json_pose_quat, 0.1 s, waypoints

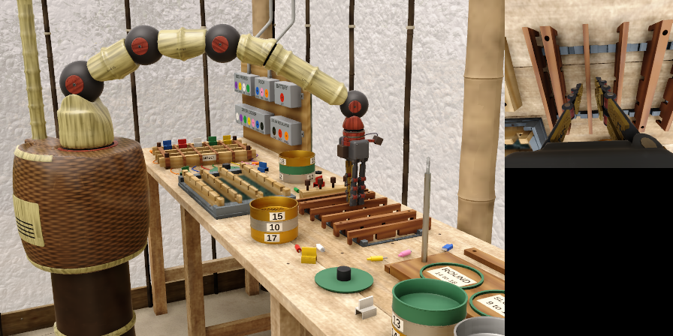R 547 -620 60, 0 0 -100, -39 -92 0, 26. Base. Camera -895 -1664 605, 68 69 -25, 71 -71 -3
{"arm": {"position": [0.547, -0.620, 0.060], "rotation": [0.002, 0.980, -0.197, 0.001], "gripper": 0.026}, "base": [0.000, 0.000, 0.000]}

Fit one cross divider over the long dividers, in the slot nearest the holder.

{"arm": {"position": [0.547, -0.620, 0.045], "rotation": [0.004, 0.982, -0.191, 0.003], "gripper": 0.000}}
